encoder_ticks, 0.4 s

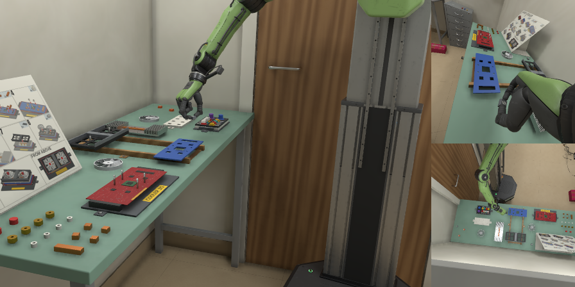R joints -53 65 65 20 89, 176 -602 79, 1 18 -98, 93 -37 -6, 5, tips 18 32 107, 18 60 108, 7 44 63, -10 42 56. Torso joints 873. Base. Camera 1563 153 454, -87 -41 -28, -44 90 3
1443,2790,2786,2278,3062,5,18,32,107,18,60,108,7,44,63,-10,42,56,873,0,0,2048

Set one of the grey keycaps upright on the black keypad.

1505,2794,2779,2237,3067,0,18,38,103,19,52,104,7,44,63,-10,43,56,873,0,0,2048
